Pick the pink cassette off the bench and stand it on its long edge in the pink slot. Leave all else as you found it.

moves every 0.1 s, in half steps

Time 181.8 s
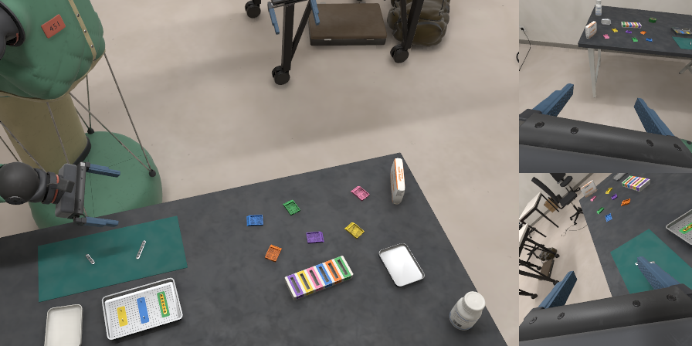C553 R419756422580556521506528404110e255687397 L528750570524554419403513480110e454787701

R499496503 L499498503
R499494503 L499494503
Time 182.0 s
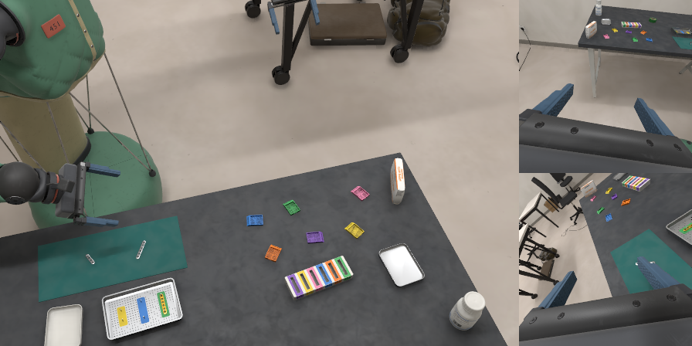C553 R419756422580556521506528404110e255687397 L528750570524554419403513480110e454787701

R498484501e506496494 L499486503e503490495
R498472501e506482494 L499474503e501478496
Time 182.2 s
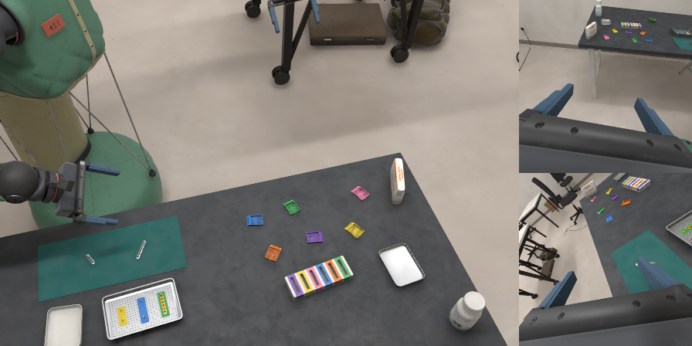C553 R419754422580556521506528404110e255686397 L528748570524554419403513480110e454786701

R498458501e506470494 L499460503e501464496
R497452503e506466494 L499452503e504458494
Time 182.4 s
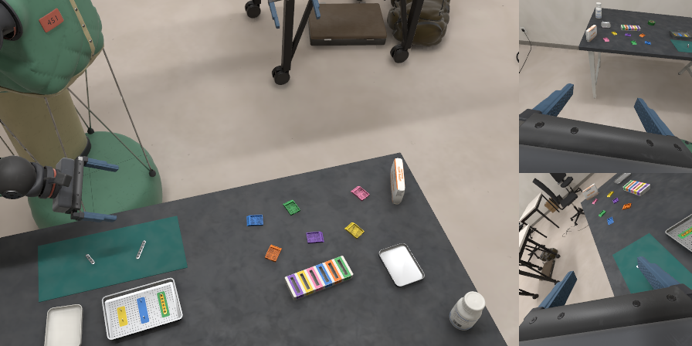C553 R419750422580556521506528404110e255682397 L528743570524554419403513480110e454782701

R499442503e503462497 L499444503e508454493
R499448503e505466496 L499450503e506458494
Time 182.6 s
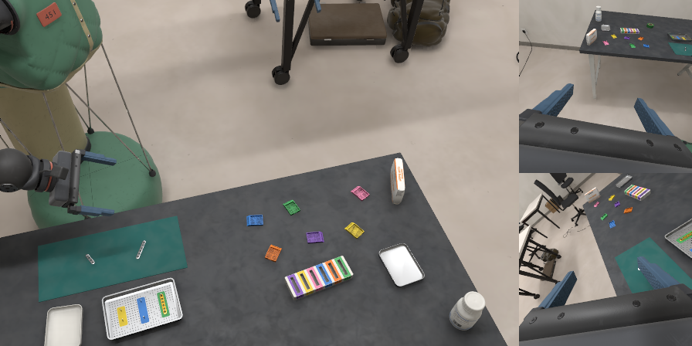C553 R419744422580556521506528404110e255677397 L528737570524554419403513480110e454777701

R498454501e506468494 L499454503e504460494
R498456501e506468494 L499456503e503460495
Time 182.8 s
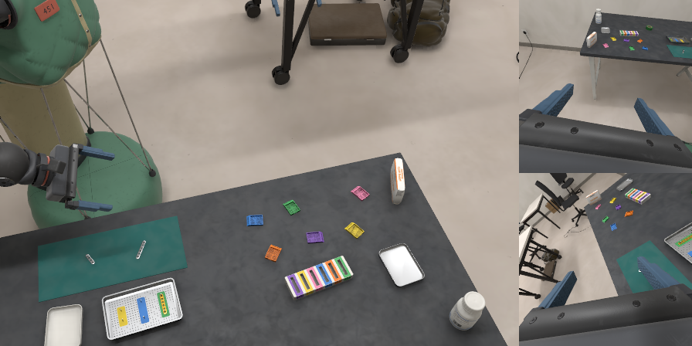C553 R419741422580556521506528404110e254672397 L528734570523554419403513480110e455772701

R498454501e506468494 L498456501e503460495
R499454503e506466494 L498454501e503460495
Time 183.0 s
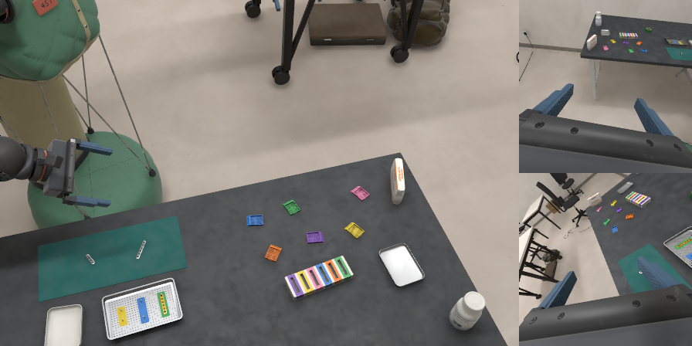C553 R419735422580556521506528404110e254668397 L528728570523554419403513480110e455768701

R499454503e506466494 L499454503e503460495
R499456503e506468494 L499456504e503462495
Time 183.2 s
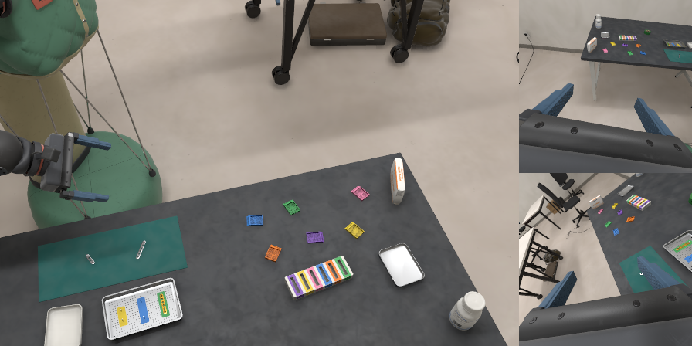C553 R419730422580556521506528404110e254663397 L528724570524554419403513480110e455763701

R499456503e506470494 L499458503e503462495
R499456503e506470494 L499458503e503462495
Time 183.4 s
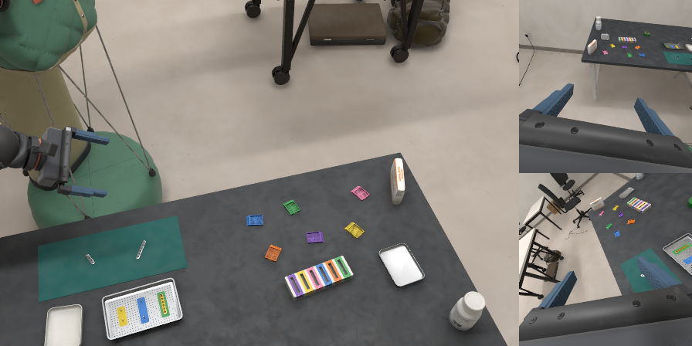C553 R419726422580556521506528404110e254659397 L528719570523554419403513480110e455759701

R498458501e506468494 L499458503e503462495
R496460501e506470494 L499460503e501464496
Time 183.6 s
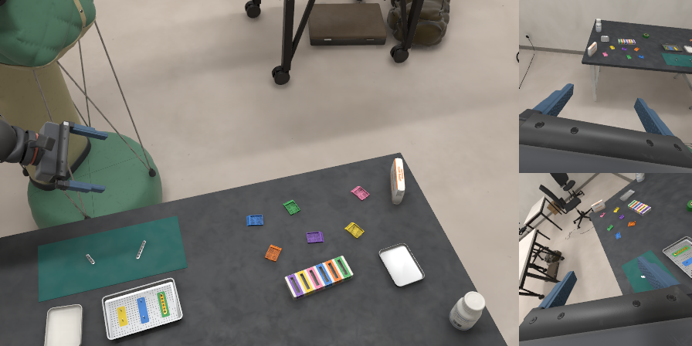C553 R419722422580556521506528404110e254655397 L528715570523554419403513480110e455755701

R497454503e506468494 L499456503e502460493
R499456503e508466493 L499458503e501460496
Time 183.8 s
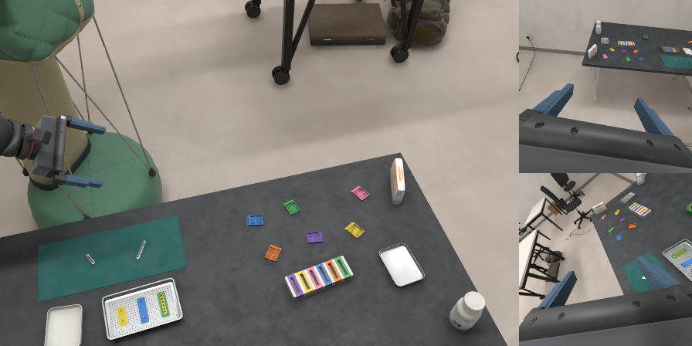C553 R419717422580556521506528404110e254650397 L528711570524554419403513480110e455750701

R499464503e510468491 L499464503e499464496
R499476503e510482491 L499478503e499476496
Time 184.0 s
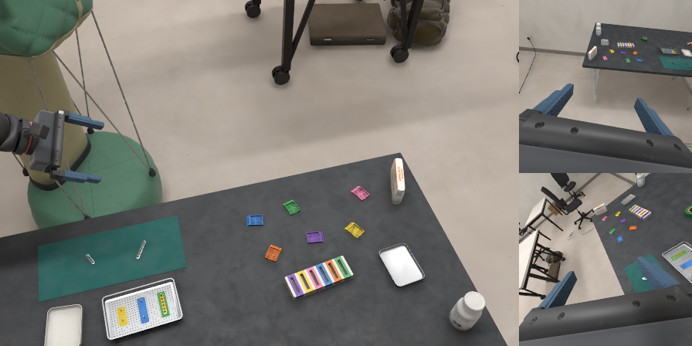C553 R419715422580556521506528404110e255646397 L528708570524554419403513480110e454746701

hold
hold
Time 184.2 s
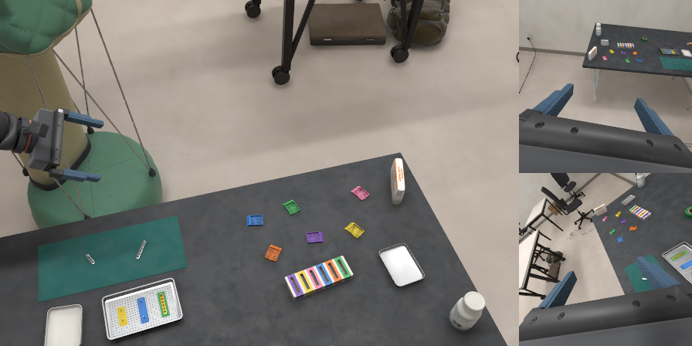C553 R419714422580556521506528404110e255644397 L528707570523554419403513480110e454745702

R498496501
hold
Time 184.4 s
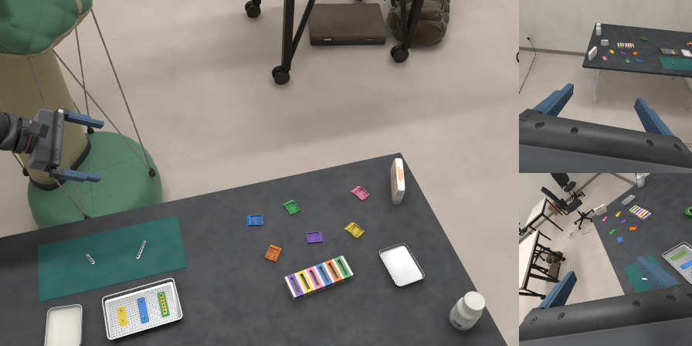C553 R419714422580556521506528404110e255645397 L528707570523554419403513480110e454745701

hold
R523496505498498501460
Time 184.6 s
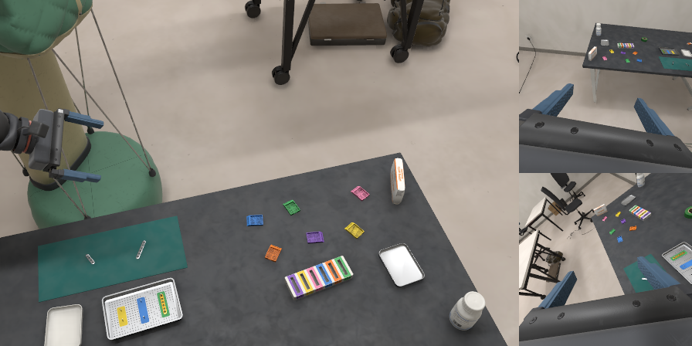C553 R419714422580556521506528404110e255644397 L528707570524554419403513480110e454745702

R549498509498496501460
R571504513498496501460
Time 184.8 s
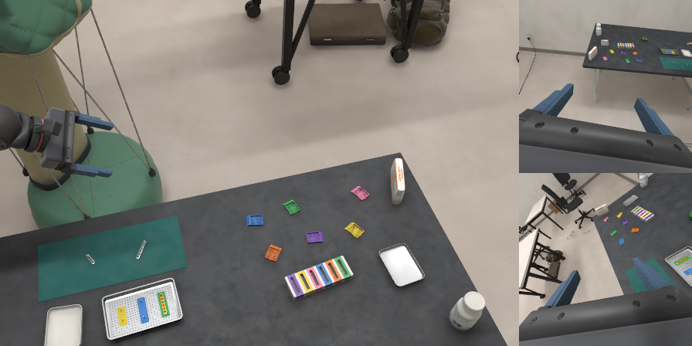C553 R426714424580556522508527404084e259651393 L528707570524554419403513480110e454745702

R580504512497494499461
R584504513496494499500 L499496503
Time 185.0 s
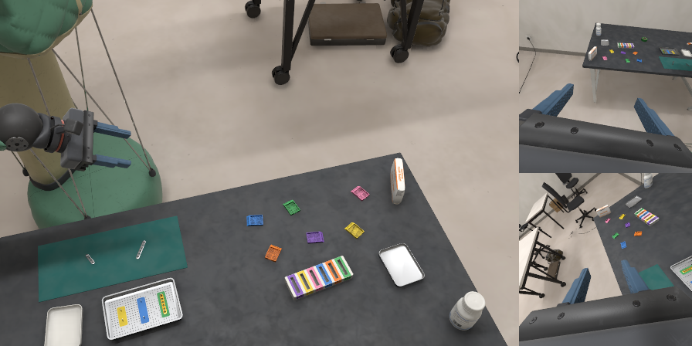C553 R433715424579556524510526404056e267664388 L528707570523554419403513480110e454745701

R580506512496494499500
R580508514496492499500
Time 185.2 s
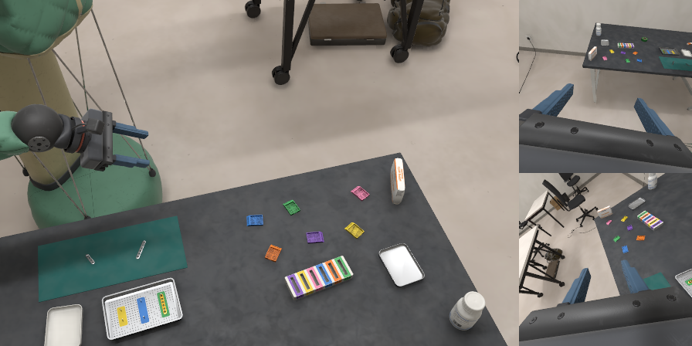C553 R442716425579557525512525404056e275679385 L528707570523554419403513480110e454745702

R585510515496492499500
R593516516496492499500
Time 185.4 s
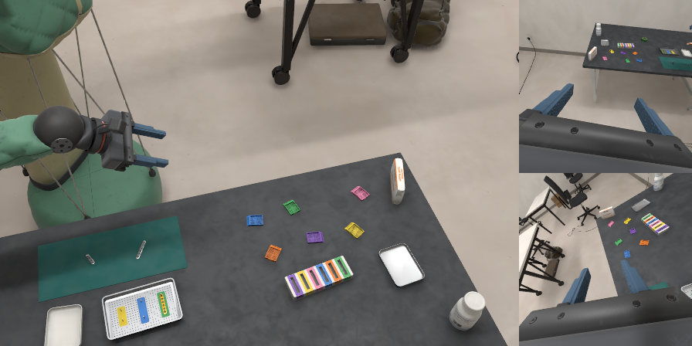C553 R453718427578557527516523404056e285694383 L528707570524554419403513480110e454744702

R599520515496490499500 L499498503
R609524518494488500500
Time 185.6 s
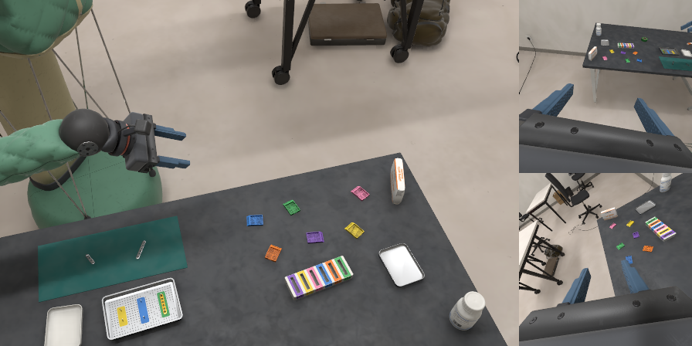C553 R461720428577557528519522404056e298707383 L528707570524554419403513480110e454744702

R613528518494488500500
R610530517494490500500
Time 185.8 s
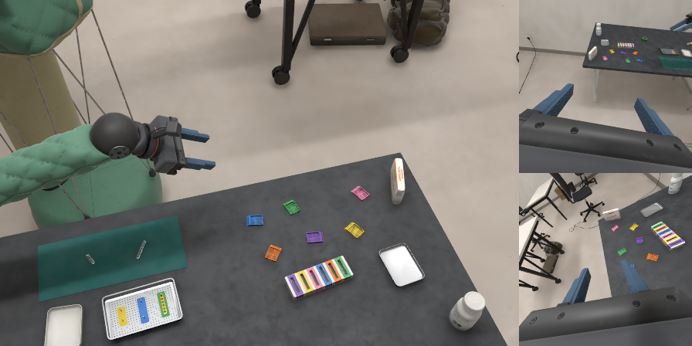C553 R477724430575558531524520405056e312717384 L528707570523554419403513480110e454744702

R610534517494488500500
R610536517494486500500
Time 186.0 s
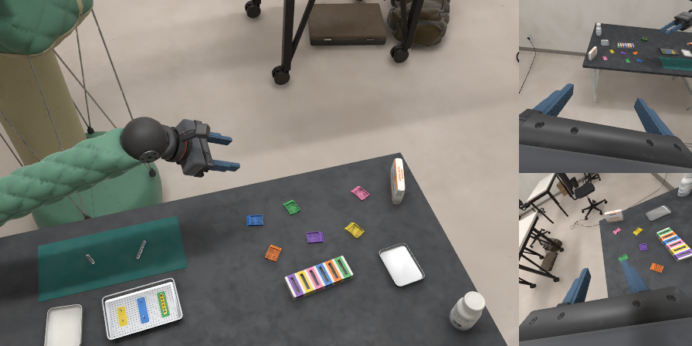C553 R489729432573559534529518406056e326725387 L528707570524554419403513480110e454744702

R607538514493488498500
R607542514493488498500
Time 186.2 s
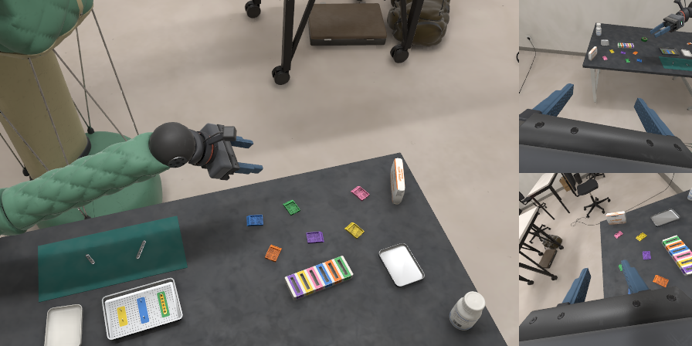C553 R501733434572560536534516407056e338730390 L528707570523554419403513480110e454744702

R607546512493486498500
R607548514491486499500
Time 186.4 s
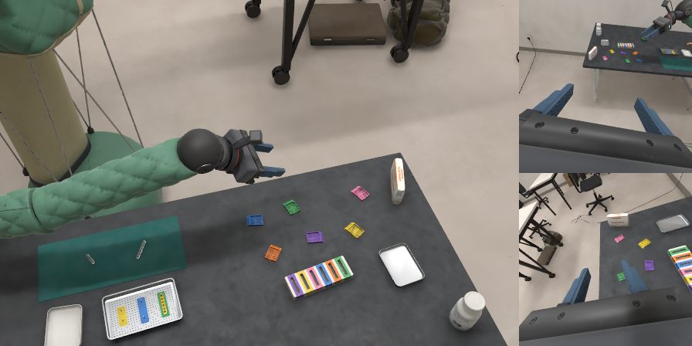C553 R513739436570560539539513409056e350733394 L528707570524554419403513480110e454744702

R605548513491486499500
R600550512493486498500
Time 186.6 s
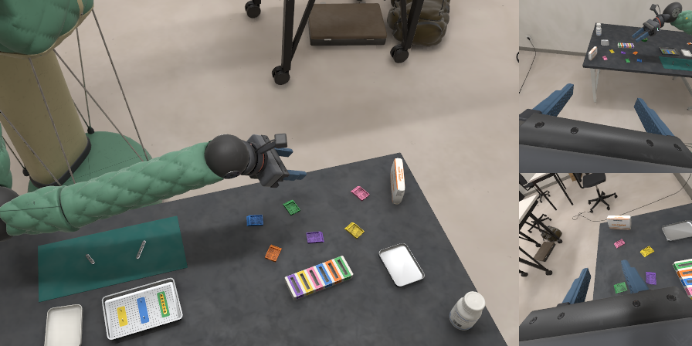C553 R524744438568561541544511411056e361735399 L528707570523554419403512480110e454744702

R600554512493486498500
R601558514493484498500
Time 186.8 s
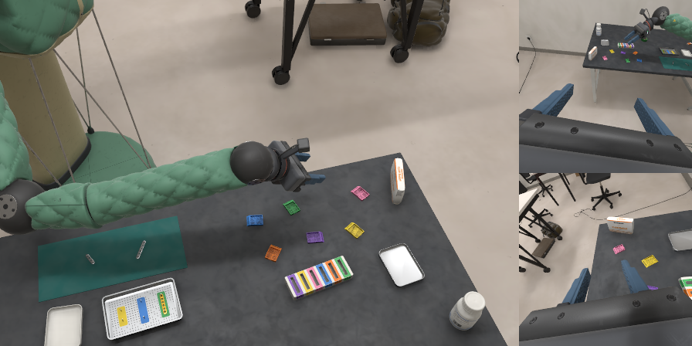C553 R533749439566562543548509413056e372737405 L528707570523554419403513480110e454744702

R599560513491484499500
R592566513491484497500
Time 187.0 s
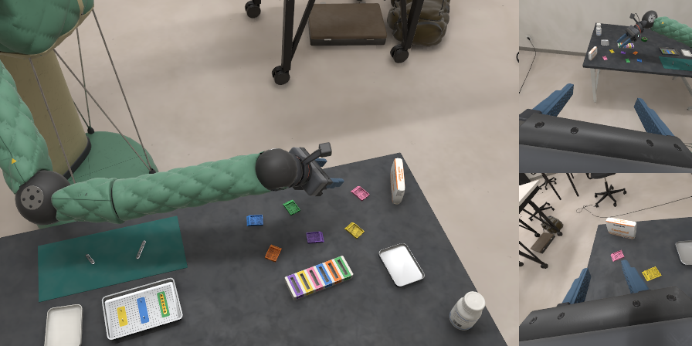C553 R544755441563563545554507416056e383737411 L528707570523554419403512480110e454744702

R586568512491484497500
R571564511493484498500
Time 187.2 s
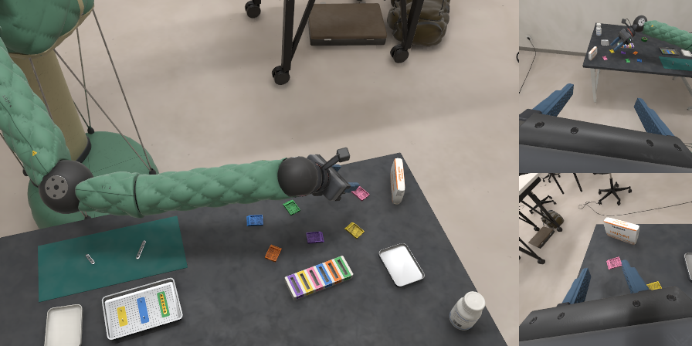C553 R556765443560564548561503421056e393738418 L528707570523554419403512480110e454744702

R549554509493488498500
R529540505495492497500
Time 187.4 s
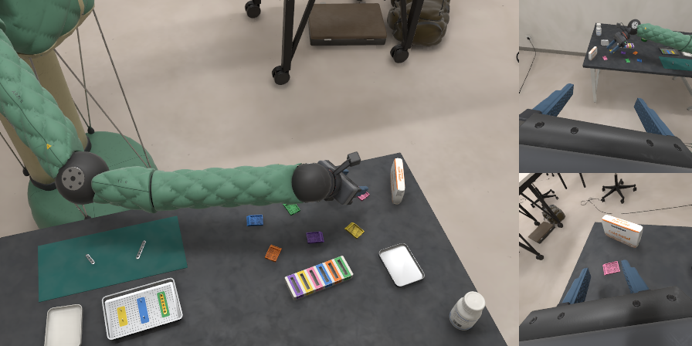C553 R560770445558565550564501424056e400737424 L528707570523554419403512480110e454744702

R513526502497494497500
R502512499
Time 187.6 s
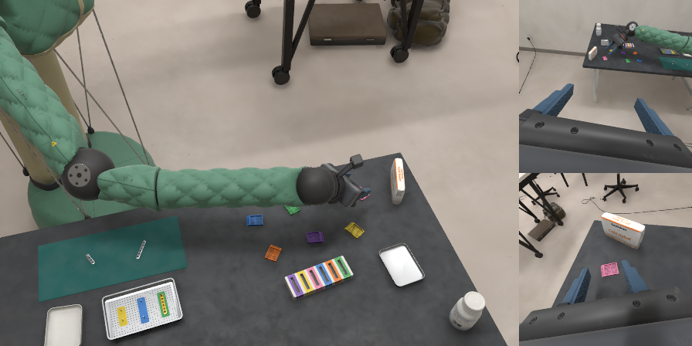C553 R562773445557564551566500425056e403737427 L528707570523554419403513480110e454744702

R497502497 L497496499
hold
hold
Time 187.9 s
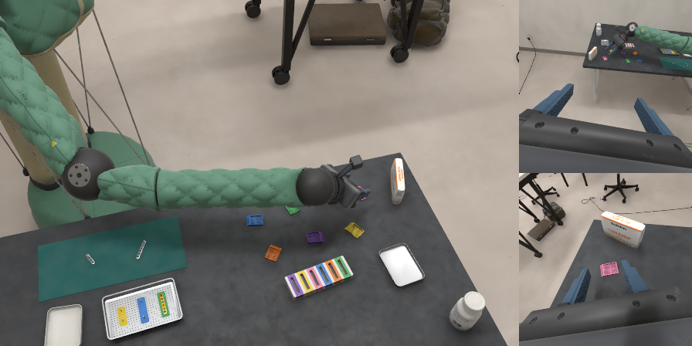C553 R562773445557564550566500425056e403738427 L528707570524554419403513480110e454744702

hold
R497496499
hold
R495494497
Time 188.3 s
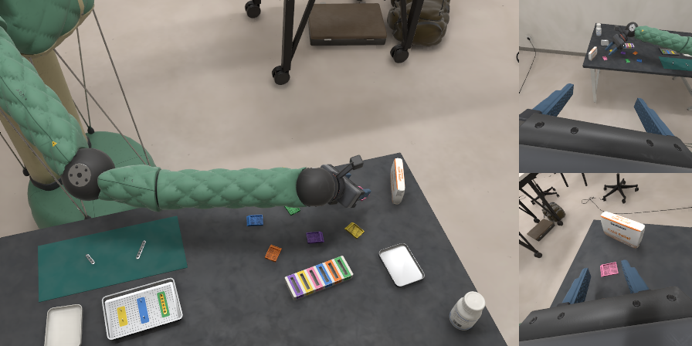C553 R562773445558564550566500425056e403738427 L528707570523554419403512480110e454744702

R492494496
R495494497
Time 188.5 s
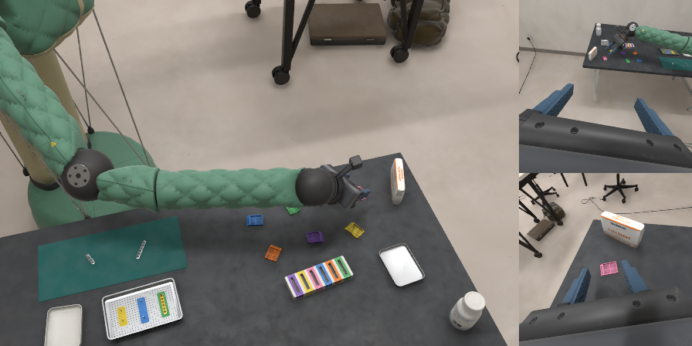C553 R561773445558564550566500425056e403738427 L528707570523554419403512480110e454744702

hold
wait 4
R496496499
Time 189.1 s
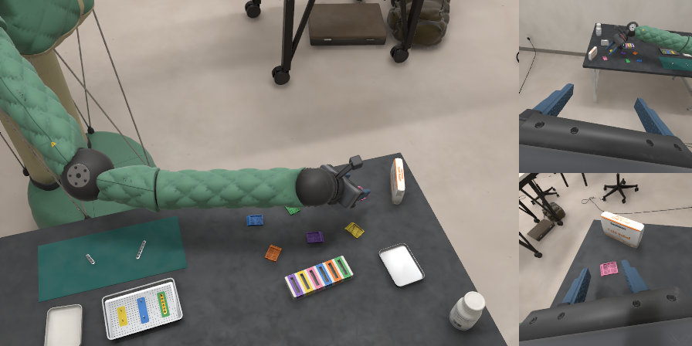C553 R561773445558564550566500425056e403738427 L528707570523554419403512480110e454744702

hold
hold
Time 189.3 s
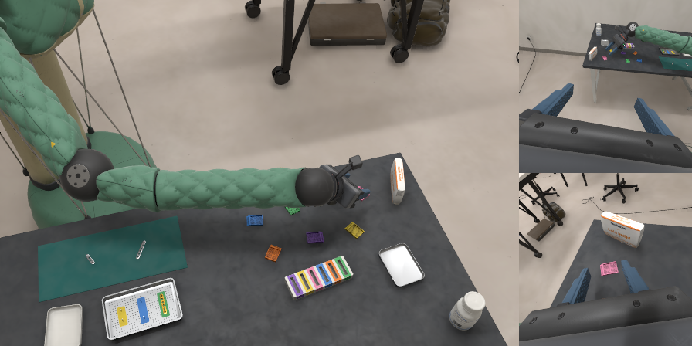C553 R561773445558564550566500425056e402738426 L528707570523554419403512480110e454744702

R500500500
R501504504
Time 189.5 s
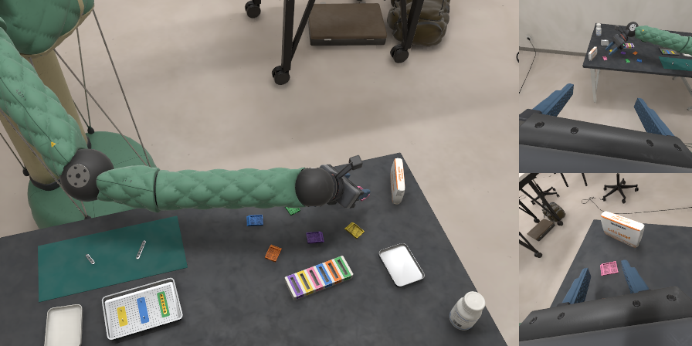C553 R561773445558564550566500425056e403738427 L528707570523554419403513480110e454744702

R501506504
R501506504
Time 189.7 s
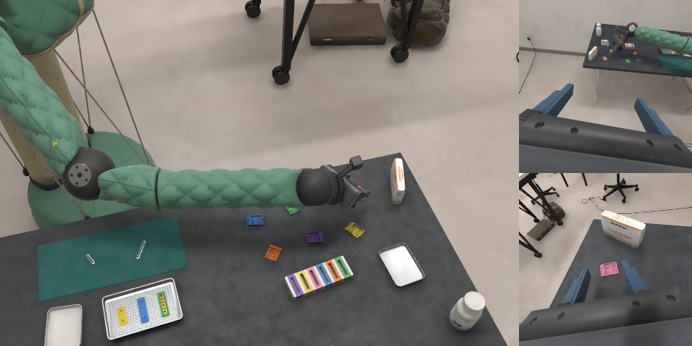C553 R562774445558564550566500425056e403738427 L528707570523554419403512480110e454744702

R503506501500502500500
R501506504
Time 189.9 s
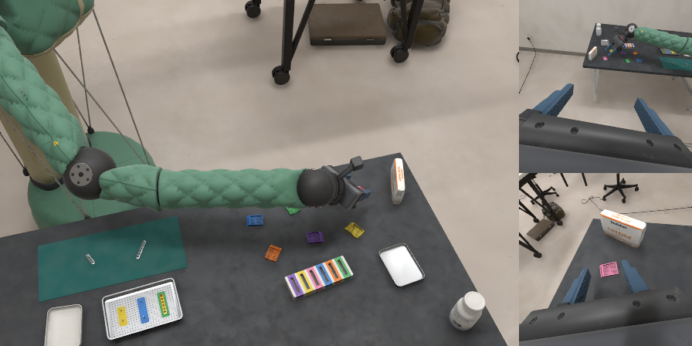C553 R562775446558564550566500425056e404738428 L528707570523554419403512480110e454744702

R501506504
R501506504
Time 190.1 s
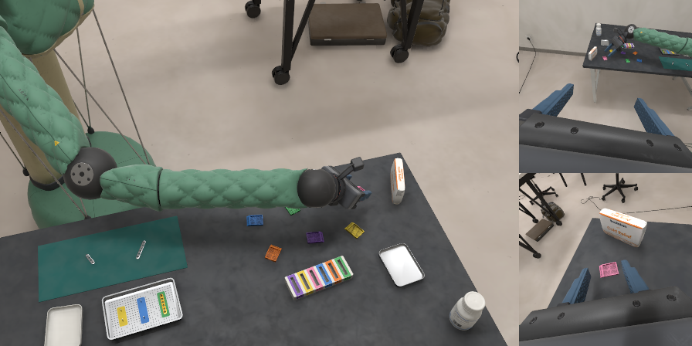C553 R563776446558565550565500424056e404738429 L528707570523554419403512480110e454744702

R501506502
R500506500
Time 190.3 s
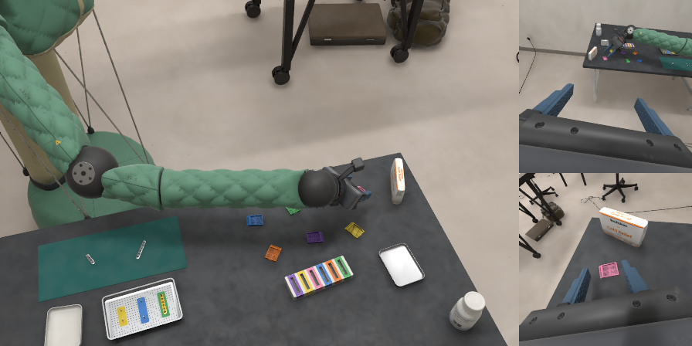C553 R563777446558565550565500424056e404739429 L528707570523554419403512480110e454744702

R500506500
R500506500
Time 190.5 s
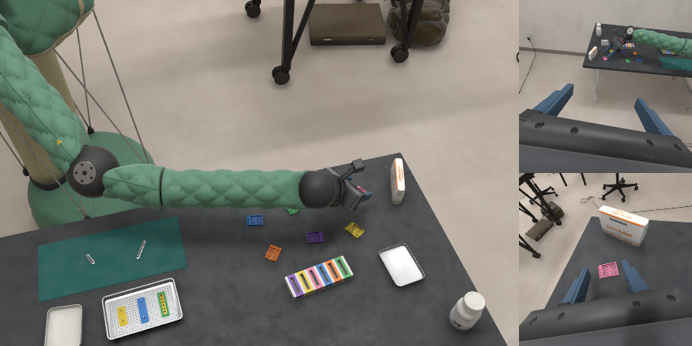C553 R564778447558565550565500424056e405739430 L528707570523554419403512480110e454744702

R498508501
R498508501500502500500
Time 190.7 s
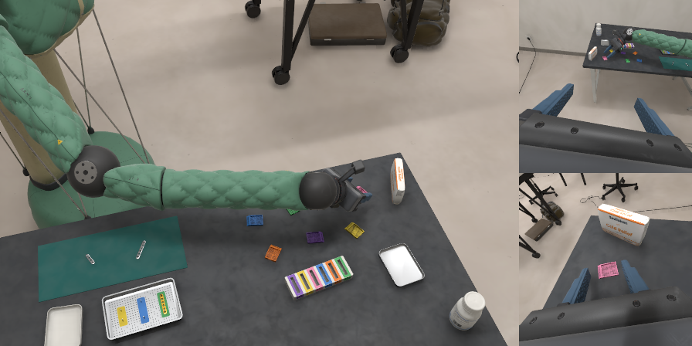C553 R564779447558565550565500424056e405739430 L528707570523554419403512480110e454744702

R499506503
R501504502
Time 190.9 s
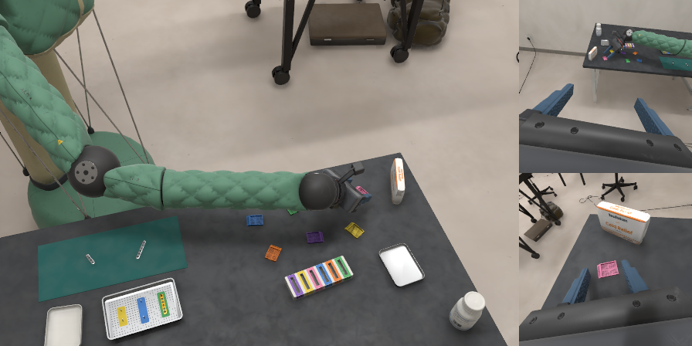C553 R564781447558565549565500424056e405740431 L528707570523554419403512480110e454744702

R498506501
R498508501
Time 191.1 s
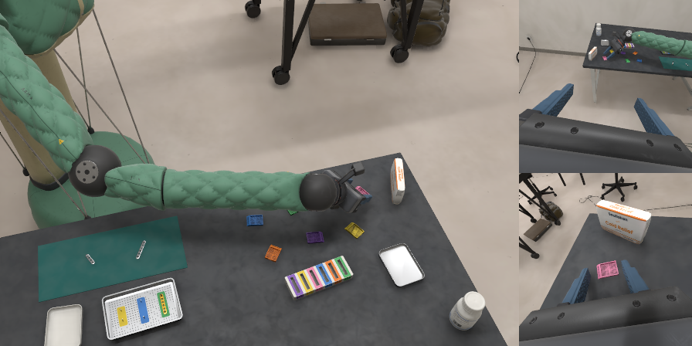C553 R564782447558565549565500424056e405740431 L528707570523554419403512480110e454744702

R497506499
R497504499
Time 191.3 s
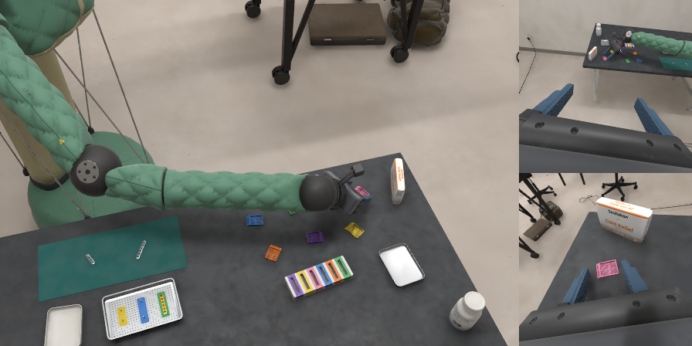C553 R564783447558565549565500424056e406740432 L528707570523554419403512480110e454744702

R497502499
R496502501
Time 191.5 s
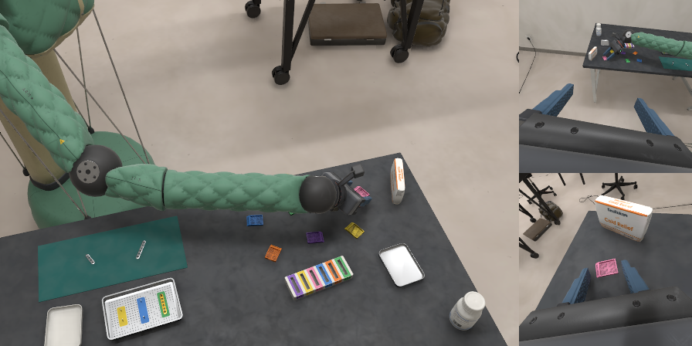C553 R564784447558565549565500424056e406740432 L528707570523554419403512480110e454744702

hold
R497500499
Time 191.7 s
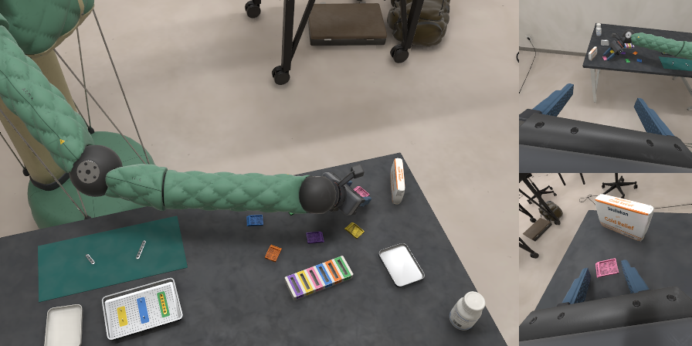C553 R564784447558565549565500424056e405741432 L528707570523554419403512480110e454744702

R497500499
hold
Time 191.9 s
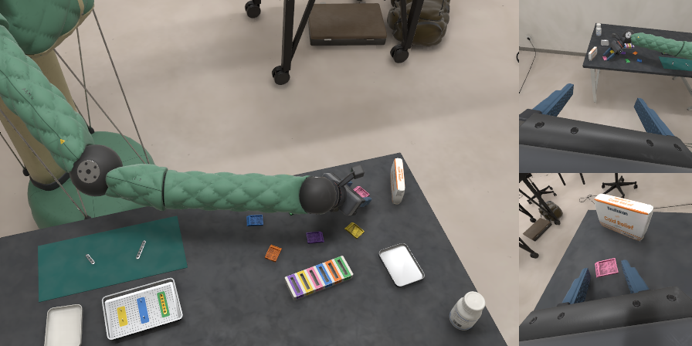C553 R564784447558565549565500424056e406741432 L528707570523554419403513480110e454744702

R496502501
R496496501
hold
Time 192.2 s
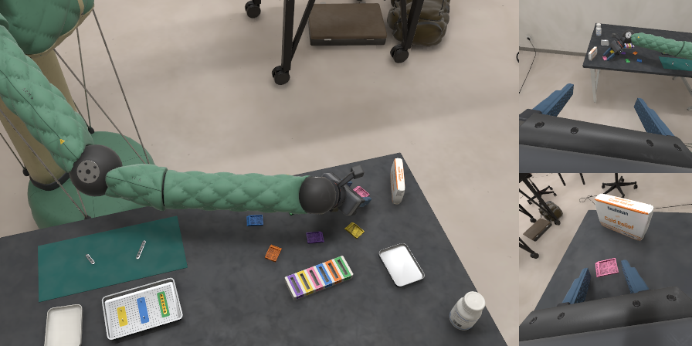C553 R564784447558565549565500424056e406741432 L528707570523554419403512480110e454744702

hold
R497496499
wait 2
